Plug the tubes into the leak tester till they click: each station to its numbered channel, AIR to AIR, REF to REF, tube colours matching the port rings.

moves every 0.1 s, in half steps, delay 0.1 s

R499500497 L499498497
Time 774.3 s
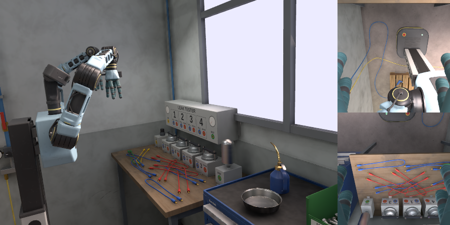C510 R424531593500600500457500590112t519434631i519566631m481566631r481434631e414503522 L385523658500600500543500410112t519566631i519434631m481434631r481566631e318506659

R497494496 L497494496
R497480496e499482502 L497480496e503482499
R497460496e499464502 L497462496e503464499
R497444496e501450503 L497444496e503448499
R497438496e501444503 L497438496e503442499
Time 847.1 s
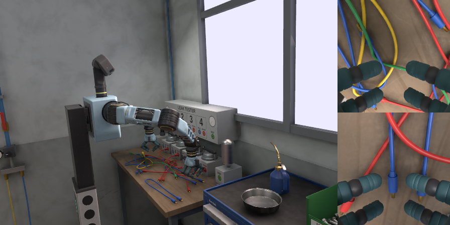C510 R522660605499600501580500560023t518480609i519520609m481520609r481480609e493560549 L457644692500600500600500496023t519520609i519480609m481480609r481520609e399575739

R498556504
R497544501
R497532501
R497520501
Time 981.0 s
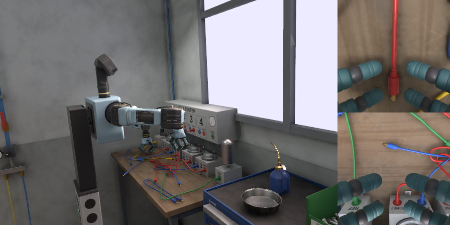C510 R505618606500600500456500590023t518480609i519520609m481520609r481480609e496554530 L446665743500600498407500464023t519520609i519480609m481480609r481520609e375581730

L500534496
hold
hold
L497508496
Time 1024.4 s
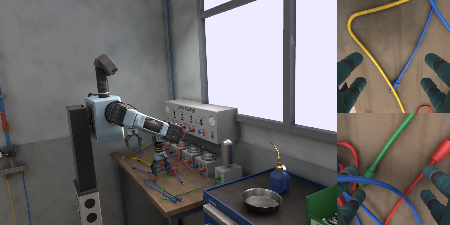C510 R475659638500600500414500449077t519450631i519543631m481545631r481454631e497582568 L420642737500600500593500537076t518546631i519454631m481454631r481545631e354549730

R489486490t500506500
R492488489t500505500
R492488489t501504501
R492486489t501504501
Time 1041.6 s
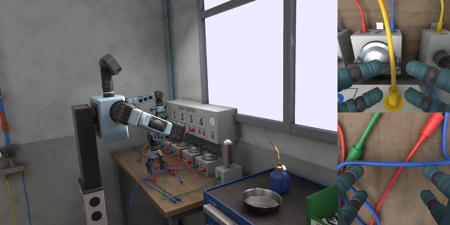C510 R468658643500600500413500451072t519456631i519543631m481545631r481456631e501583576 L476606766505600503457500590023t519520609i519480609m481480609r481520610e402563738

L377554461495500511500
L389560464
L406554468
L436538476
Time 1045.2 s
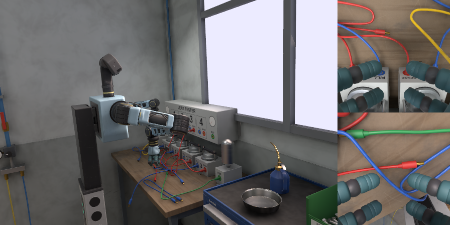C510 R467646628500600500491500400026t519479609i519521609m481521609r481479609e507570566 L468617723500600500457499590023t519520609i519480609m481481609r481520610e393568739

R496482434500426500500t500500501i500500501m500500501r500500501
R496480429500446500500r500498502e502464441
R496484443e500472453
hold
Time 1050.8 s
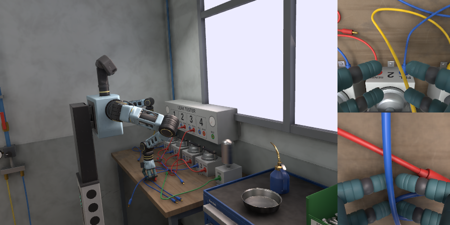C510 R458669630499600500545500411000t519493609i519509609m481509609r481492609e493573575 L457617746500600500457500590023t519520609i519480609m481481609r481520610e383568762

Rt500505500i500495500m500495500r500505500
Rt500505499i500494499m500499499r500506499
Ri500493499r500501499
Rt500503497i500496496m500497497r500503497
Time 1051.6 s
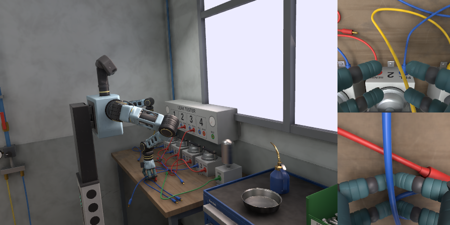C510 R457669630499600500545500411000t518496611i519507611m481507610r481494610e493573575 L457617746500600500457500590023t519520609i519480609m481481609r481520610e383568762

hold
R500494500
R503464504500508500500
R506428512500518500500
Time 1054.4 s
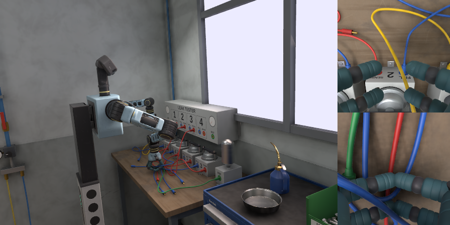C510 R466666656500600500404500474000t519496610i519507610m481506610r481495610e491582590 L457617746500600500457500590023t519520609i519480609m481481609r481520610e382568762

R504492500500464500500t500481507i500515506m500516507r500483507
R504492500500456500500t500473509i500528508m500529509r500470509
R504492500500452500500t500472507i500528508m500528508r500471508
R506492501500450500500t500482503i500519504r500477504
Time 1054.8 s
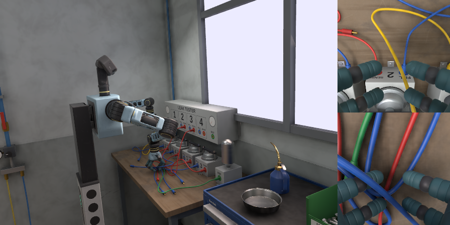C510 R466665656500600499410500457030t519476618i519523617m481523617r481478616e492580591 L457617746500600500457500590023t519520609i519480609m481481609r481520610e382568762

R505492503502448501500t500491500r500484501
R505490503502448501500r500488501
R504488502500450500500
R504488502500454500500r500493500
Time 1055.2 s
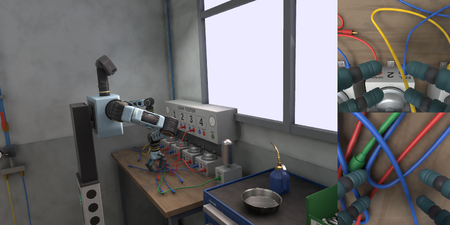C510 R467664656500600500425500433056t519463619i519536619m481536619r481462619e493578592 L457617746500600500457500590023t519520609i519480609m481481609r481520610e382568762

R503486504500462500500
R502486501500470500500r500498499e506480510
R500486500r500501499
R499486497500490500500r500502499
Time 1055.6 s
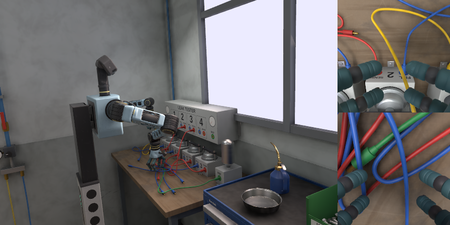C510 R468662657501600500440500420057t519463619i519536619m481536619r481461620e494575593 L457617746500600500457500590023t519520609i519480609m481481609r481520610e382568762

R499488497
R499488497
R499490497r500501500
R499492497
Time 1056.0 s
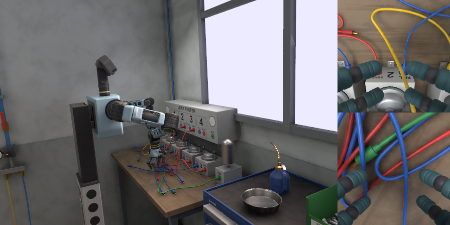C510 R468660657500600500443500418057t519463619i519536619m481536619r481463619e495573593 L457617746500600500457500590023t519520609i519480609m481481609r481520610e382568762

hold
hold
hold
R472478507t500508494i500492493m500492493r500509493
R442462519t500512490i500489490m500488490r500512490
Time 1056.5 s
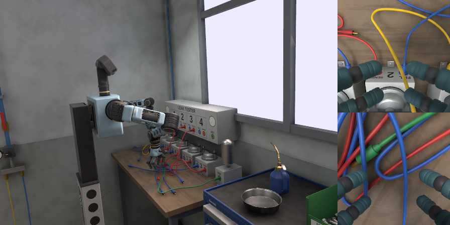C510 R468659657500600500443500418057t519463619i519536619m481536619r481463619e495573593 L457617746500600500457500590023t519520609i519480609m481481609r481520610e382568762

R406460543500502500500t500511491i500490491r500511491
R381470563t500509496i500491495m500491495r500509495
R365486577500504500500t500501500i500499500m500499500r500501500
R359494585t500503499i500496498m500496498r500504498
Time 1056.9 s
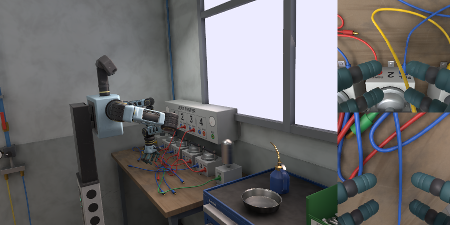C510 R457654662501600500442500418033t519476609i519525610m481525610r481475610e493574601 L457617746500600500457500590023t519520609i519480609m481481609r481520610e382568762

R358498587502504501500t500501499i500498499m500499499r500501499
R362500584502504501500t500504498i500495497m500495497r500505497
R375500575t500502500i500497500m500497500r500503500
R394500562t500501499i500497499m500497499r500503499
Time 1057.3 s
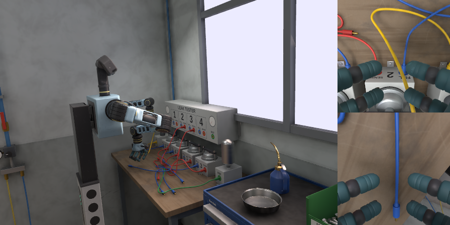C510 R435654676500600499441500420027t519479609i519522609m481522608r481478609e484580620 L457617746500600500457500590023t519520609i519480609m481481609r481520610e383568762

R429498541t500499501i500500501m500501501r500499501
Rt500502499i500497499m500498499r500502499
R486500506t500499501i500500501m500501501r500500501
R496500500t500501499i500497499m500497499r500503499
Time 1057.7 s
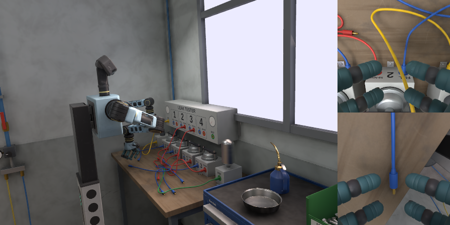C510 R422654684500600499440500420024t519480609i519519609m481520608r481480608e474583631 L457617746500600500457500590023t519520609i519480609m481481609r481520610e383568762

Rt500500501i500501501m500500501r500500501
hold
R499502497
R503520495502500501500
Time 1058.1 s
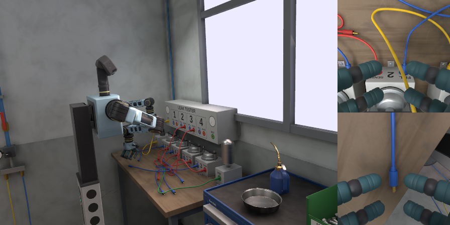C510 R421654685500600500440500420022t519480609i519519609m481519609r481481609e474583631 L457617746500600500457500590023t519520609i519480609m481481609r481520610e383568762

R509542491r500499500
R512560488504500502500
R513566486
R510564489503500504500
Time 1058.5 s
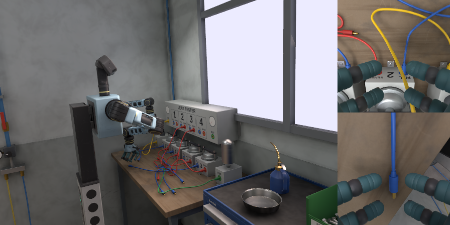C510 R422659684500600500440500420023t519480609i519519609m481519609r481481609e473585630 L457617746500600500457500590023t519520609i519480609m481481609r481520610e383568762

R505556494
R500546496502500501500
R499534497
R499520497
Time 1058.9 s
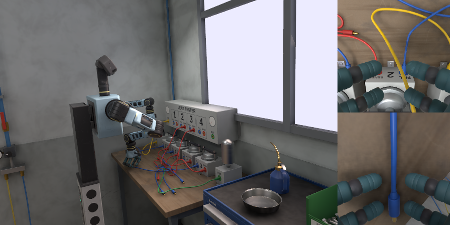C510 R423668683498600501440500420023t519480609i519519609m481519609r481480609e472589628 L457617746500600500457500590023t519520609i519480609m481481609r481520610e383568762

R499512497
Rt500504501i500496501m500495501r500505501
Rm500496501
Rt500504501i500496501m500496501r500504501
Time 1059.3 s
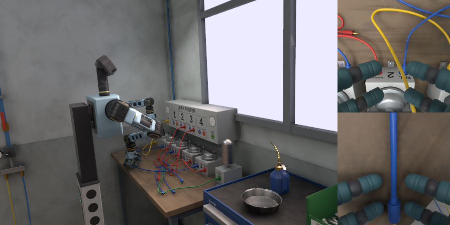C510 R423670683499600502440501420021t519481608i519519608m481519608r481481609e472589628 L457617746500600500457500590023t519520609i519480609m481481609r481520610e383568762

Rt500504501i500496501m500496501r500504501
Rt500504501i500496501m500496501r500504501
Rt500504501m500501501r500499501
Rt500504501i500496501
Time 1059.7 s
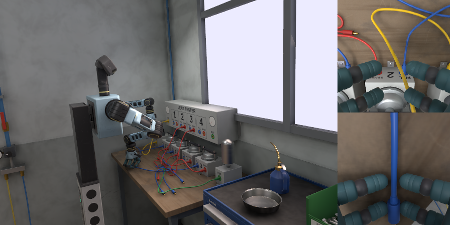C510 R423670683499600502440501420010t519487608i519513608m481514608r481486608e472589628 L457617746500600500457500590023t519520609i519480609m481481609r481520610e383568762

Rt500504501i500496501
Rt500504501
Rt500502501i500499501
Rt500506496i500490494m500489494r500511494
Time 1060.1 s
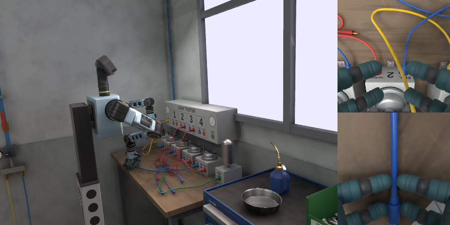C510 R423670683499600502440501420003t519491608i519510608m481514608r481485608e472589628 L457617746500600500457500590023t519520609i519480609m481481609r481520610e383568762

Rt500512489i500481483m500480483r500520483
Rt500516484i500476474m500475474r500525474
hold
Ri500477476m500477476r500523476
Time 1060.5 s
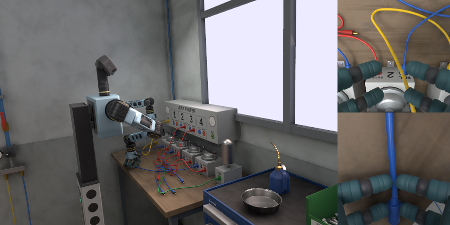C510 R423670683499600502440501420001t519492607i519509607m481512607r481488607e471589628 L457617746500600500457500590023t519520609i519480609m481481609r481520610e383568762

hold
Rr500522476
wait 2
R500470496
R504434491500502500500
R518394480500512500500
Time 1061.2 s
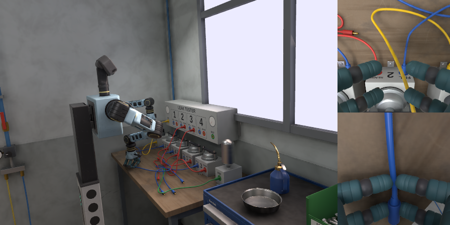C510 R423669683499600502440501420001t519492606i519509607m481512607r481489607e472589628 L457618746500600500457500590023t519520609i519480609m481481609r481520610e383568762

R540376464500526500500
R565380443500542500500
R587392424500554500500e581448410
R604408413500566500500
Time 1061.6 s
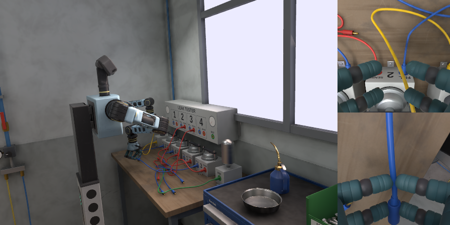C510 R430651678499600503429501429001t519492606i519509607m481512607r481489607e480583623 L457617746500600500457500590023t519520609i519480609m481481609r481520610e383568762

R612418405498572499500
R616424403497580501500
R617426401497584501500
R617428401498588499500
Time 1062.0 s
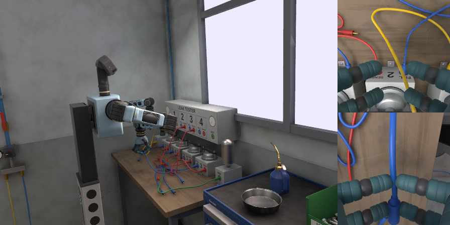C510 R447638664499600503408500461001t519492606i519509607m481512607r481489607e492576604 L457617746500600500457500590023t519520609i519480609m481481609r481520610e383568762

R618428402498590499500
R623430410498592499500
R629430422498594499500
R637432446498594499500
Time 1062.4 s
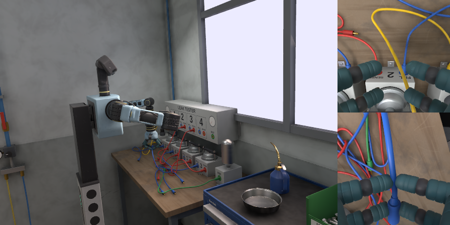C510 R466627650500600503400500508001t519492606i519509607m481512607r481489607e495569580 L457617746500600500457500590023t519520609i519480609m481481609r481520610e382568762

R647436471498592499500
R651442500498588499500e501464485
R653446523498584499500
R652450540498578499500
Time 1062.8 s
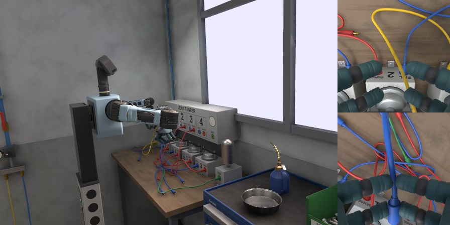C510 R489618646501600502416499554001t519492606i519509607m481512607r481489607e494563568 L457617746500600500457500590023t519520609i519480609m481481609r481520610e382568762

R650454548498572499500
R647464551501562498500
R638474549501552498500
R621494545501538498500
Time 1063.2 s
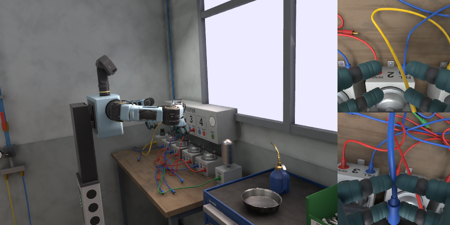C510 R512611653500600501442499582001t519492606i519509607m481512607r481489607e496560576 L457617746500600500457500590023t519520609i519480609m481481609r481520610e382568762

R598510536501524498500
R564516524i500477475
R532512513500504496500
Re501492512
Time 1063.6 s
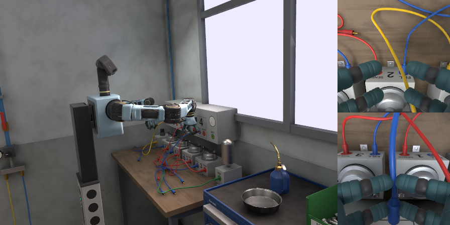C510 R527612659500600501454499589001t519492606i519509607m481512607r481489607e497560586 L457617746500600500457500590023t519520609i519480609m481481609r481520610e382568762

R502500501
hold
hold
hold
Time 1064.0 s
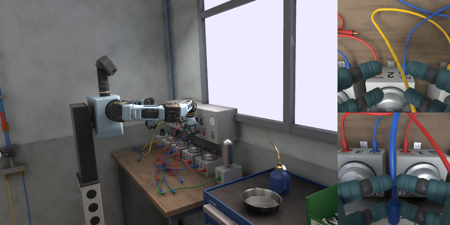C510 R528613659502600501454500589001t519492606i519509607m481512607r481489607e498559588 L457617746500600500457500590023t519520609i519480609m481481609r481520610e382568762

hold
R500498500
R502496501
R505494504
R505494504
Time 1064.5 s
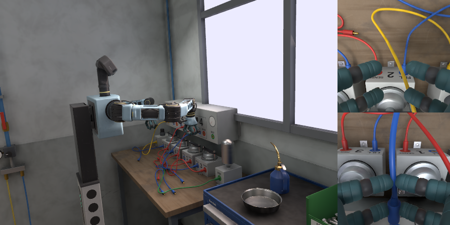C510 R529612660502600501454500589001t519492606i519509607m481512607r481489607e498558588 L457617746500600500457500590023t519520609i519480609m481481609r481520610e382568762

R508496506
R511498505
R513498504
R513498504
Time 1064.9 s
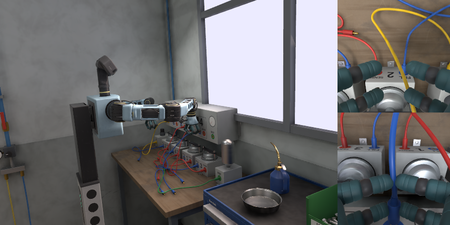C510 R530612661502600501454500589001t519492606i519509607m481512607r481489607e498558590 L457617746500600500457500590023t519520609i519480609m481481609r481520610e382568762

R515498505501500498500
R515498505502500496500
R517500506503500495500
R519500507503500493500t500515486
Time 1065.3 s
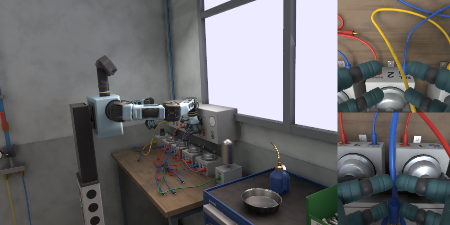C510 R532612662502600501454500589001t519492606i519509607m481512607r481489607e498558592 L457617746500600500457500590023t519520609i519480609m481481609r481520610e382568762

R521500508
R519500507
R522498509
R524500509
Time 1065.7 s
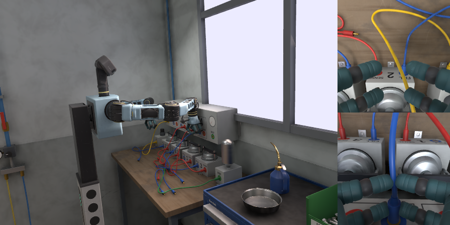C510 R534612663505600502454500589001t519492606i519509607m481512607r481489607e497558593 L456617745500600500457500590023t519520609i519480609m481481609r481520610e383568762

R522500509
hold
hold
hold
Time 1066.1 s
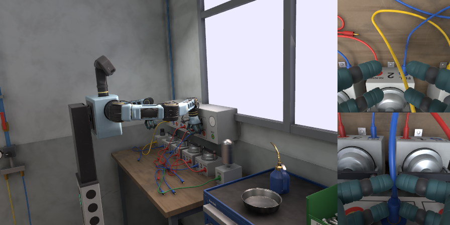C510 R535612663505600503454500589001t519492606i519509607m481512607r481489607e497558594 L456617745500600500457500590023t519520609i519480609m481481609r481520610e383569762

hold
R506498501t500513488i500479478m500479479r500521479
R497498496t500504495i500489489m500488490r500512490
R495498496t500493502i500504500m500502500r500498500
R495498496t500488503i500511502m500507502r500492502
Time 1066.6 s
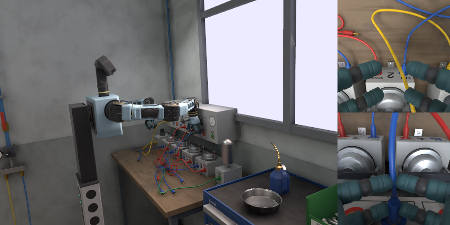C510 R535612663506600503454500589001t519491606i519509607m481512607r481488607e497558593 L457617746500600500457500590023t519520609i519480609m481481609r481520610e383569762

R494498495t500488504i500512502m500508502r500492502
R492496494i500511502m500508502r500492502
R486488491t500498501i500504501m500504501r500497501
R481478489m500501500
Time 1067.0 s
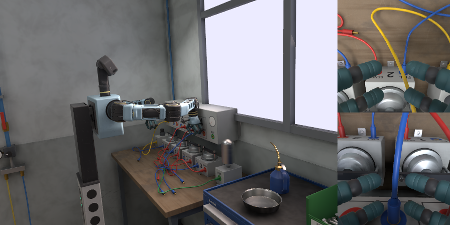C510 R534612663505600502454500589025t519479609i519521609m481520609r481480609e498558592 L457618746500600500457500590023t519520609i519480609m481481609r481520610e383568762

R467454482t500501500i500499500m500499500r500501500
R446432474
R410432457499504502500i500499500
R379448437499508502500e493486417
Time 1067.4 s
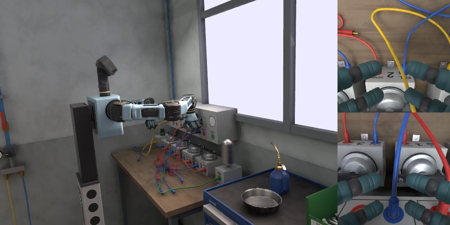C510 R529605660505600503454500589024t519480610i519520609m481520609r481480609e498557588 L457617746500600500457500590023t519520609i519480609m481481609r481520610e382568762

R365482413498512504500e485496393
R369516395498514504500
R399554378497516505500
R433582368497518505500
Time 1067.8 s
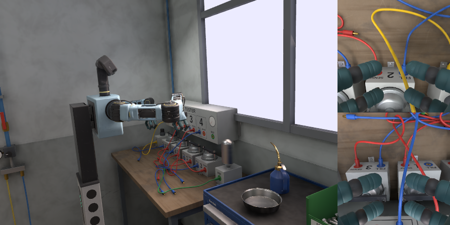C510 R510602648506600503459500591023t519480609i519520609m481520609r481480609e496555573 L457617746500600500457500590023t519520609i519480609m481481609r481520610e382568762

R465602361497520507500
R485612360498522508500
R497616359499522506500
R501618360497522505500
